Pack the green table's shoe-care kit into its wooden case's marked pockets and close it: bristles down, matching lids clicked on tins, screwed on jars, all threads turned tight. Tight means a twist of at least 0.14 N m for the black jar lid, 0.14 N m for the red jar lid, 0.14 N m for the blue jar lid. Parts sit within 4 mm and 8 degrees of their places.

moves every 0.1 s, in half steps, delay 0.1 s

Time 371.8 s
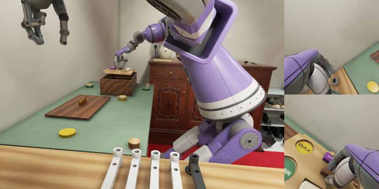C517 R468548554496600500400496504008t515535624i524558625m506558625r490543556e566482560 L443507371500600500599500490045t515491625i521429627m504433626r490460566e514487315

hold
R500504494504500502500
R499508490506502504500
R499506492502500506500
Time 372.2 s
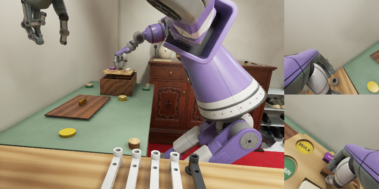C517 R468548554495600501400495504008t515535624i524558625m506558625r490543556e566482560 L443507371500600500599500490045t515491625i521429627m504433626r490460566e514487315

R500502496499500508500
R500506500
R500510500
R500508502
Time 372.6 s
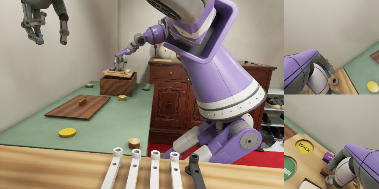C517 R467550553491600502401491505008t515535624i524558625m506558625r490543556e567482560 L443507371500600500599500490045t515491625i521429627m504433626r490460566e514487315

R500502506
R501498508
R501500508502500500500
R500506502506500500500
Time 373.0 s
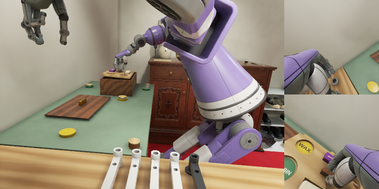C517 R467552554491600501401491505008t515535624i524558625m506558625r490543556e566482560 L443507371500600500599500490045t515491625i521429627m504433626r490460566e514487315

R502510498508500499500
R504508498
R508502497
R510498495
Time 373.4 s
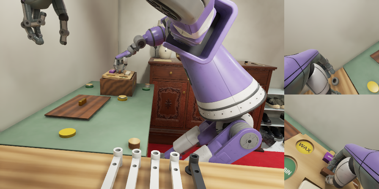C517 R468554554491599505400491504008t515535624i524558625m506558625r490543556e566483560 L443507371500600500599500490045t515491625i521429627m504433626r490460566e514487315

R510498495
R504500498502500496500
R500506498501500490500
R498508498499500488500
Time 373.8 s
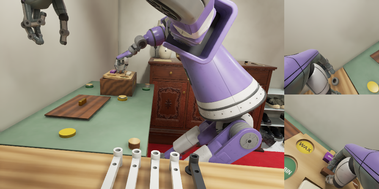C517 R469554554492600506400492505008t515535624i524558625m506558625r490543556e567482560 L443507371500600500599500490045t515491625i521429627m504433626r490460566e514487315

R498508498499500490500
R496512498
R496518498500500498500e492514505
R498520500
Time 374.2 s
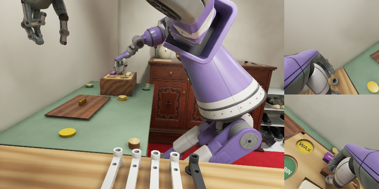C517 R468557553499600506400498505008t515535624i524558625m506558625r490543556e563485561 L443507371500600500599500490045t515491625i521429627m504433626r490460566e514487315

R500520500
R500520500
R500516500
R500510498
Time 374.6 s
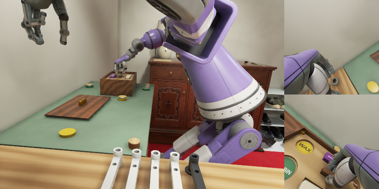C517 R468561554499600505400498505008t515535624i524558625m506558625r490543556e562486561 L443507371500600500599500490045t515491625i521429627m504433626r490460566e514487315

R500508500
hold
hold
hold
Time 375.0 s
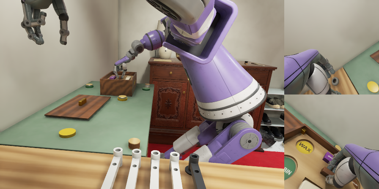C517 R468563554498600505400498505008t515535624i524558625m506558625r490543556e561486562 L443507371500600500599500490045t515491625i521429627m504433626r490460566e514487315

R500500500t502519493i498490496m500491496
R500500500500498500500t501507498i499496499m500497499
Rt500499500i500501500m500501500
R502500500500502500500t500499500i500501500
R502498500t500499500i500502500m500502500
R502492500t500498500i500502500m500502500
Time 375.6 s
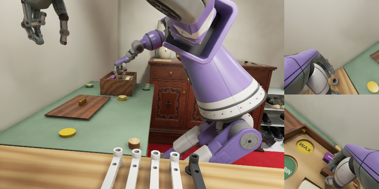C517 R468563554498600505400498504012t515533625i524560625m506560625r490543556e561486562 L443507371500600500599500490045t515491625i521429627m504433626r490460566e514487315

R506470500t500495500i500505500m500505500r500499502
R516448501500498500500t500496500i500504500r500499505
R549448507498490498500t500498500m500502500r500498506
R583464513496480498500r500499506e580456465
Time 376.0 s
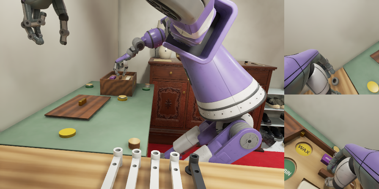C517 R469557554498600505400498505020t515529625i524564625m506564625r490542558e564484561 L443507371500600500599500490045t515491625i521429627m504433626r490460566e514487315

R605482517496476498500r500499505e591460454
R613492519496476498500e595480448
R613498517496476498500r500500502e593504446
R611504517496476498500e589526446
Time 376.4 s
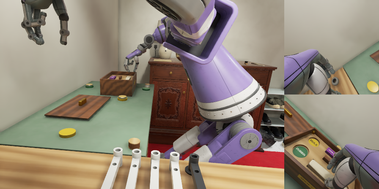C517 R489552557499600503401499490021t515529625i524565626m506564625r490540565e581476552 L443507371500600500599500490045t515491625i521429627m504433626r490460566e514487315

R593520512496478498500
R573538509496484498500
R545552507498490498500
R518552505
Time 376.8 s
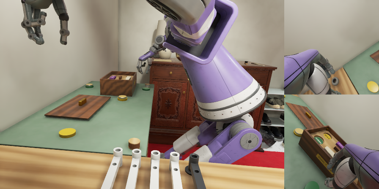C517 R510557559499600501403499474021t515529625i524565626m506564625r490540566e597484542 L443507371500600500599500490045t515491625i521429627m504433626r490460566e514487315

R504534502
R502512500500500498500
hold
hold
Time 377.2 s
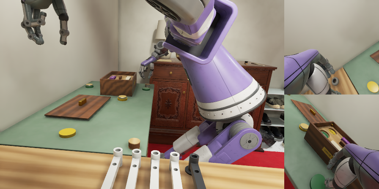C517 R511563559499600501404500473021t515529625i524565626m506564625r490540566e596485543 L443507371500600500599500490045t515491625i521429627m504433626r490460566e514487315

Rt500498500i500502500m500503500
Rt500492500i500508500m500508500
Rt500487500i500513500m500513500
Rt500484500i500516500m500516500
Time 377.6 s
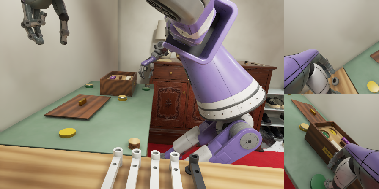C517 R511563559500600501404500473036t515521625i524572626m506572625r490540566e596485543 L443507371500600500599500490045t515491625i521429627m504433626r490460566e514487315

Rt500486500i500514500m500514500
Rm500509500
hold
hold
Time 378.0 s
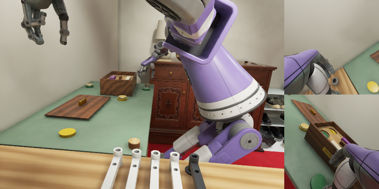C517 R511563559500600501404500473062t515508625i524586626m507586625r490540566e596485543 L443507371500600500599500490045t515491625i521429627m504433626r490460566e514487315

hold
hold
R498528502
R498554502
R498568502
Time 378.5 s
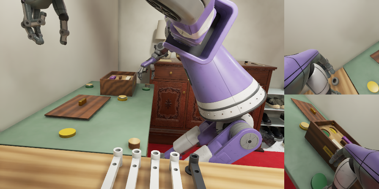C517 R511568559500600500404500473064t515508625i524586626m507586625r490540566e594487545 L443507371500600500599500490045t515491625i521429627m504433626r490460566e514487315

R498566502
R500558502
R500546502500500500500
R500528500
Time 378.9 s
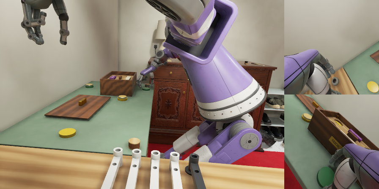C517 R511580560500600500404500473064t515508625i524586626m507586625r490540566e591492548 L443507371500600500599500490045t515491625i521429627m504433626r490460566e514487315

R500510498
hold
hold
Rt500502500i500498500m500497500
R500500500500498500500t500504500i500496500m500495500
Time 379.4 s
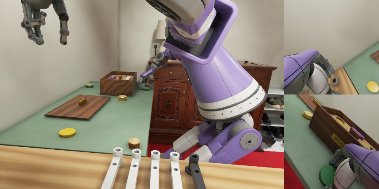C517 R511582560500600500404500473063t515508625i524586626m506586625r490540566e591492548 L443507371500600500599500490045t515491625i521429627m504433626r490460566e514487315

Ri500496500
R500500502500502500500t500504500i500496500m500495500
Rt500503500i500495500m500495500
Rt500504500i500495500m500495500
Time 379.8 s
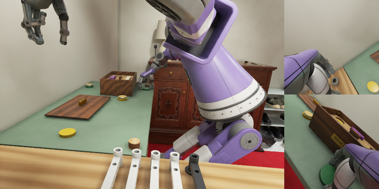C517 R511582560500600500404500473054t515511625i524581626m506580625r490540566e591492548 L443507371500600500599500490045t515491625i521429627m504433626r490460566e514487315

Rt500504500i500495500m500495500
Rt500499500i500495500m500495500
Rt500504500i500498500m500499500
Rt501510499i499497499m500497499r500500498
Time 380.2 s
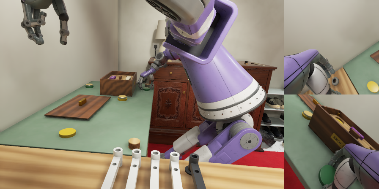C517 R511582560500600500404500474050t515511625i524577626m506576626r490540566e591492548 L443507371500600500599500490045t515491625i521429627m504433626r490460566e514487315

Rt501517498i499495499m500496498r500500497
R500496500i499494499m500494498
R500470500t501516498i499491499m500492498r500500497
R500440500r500500497
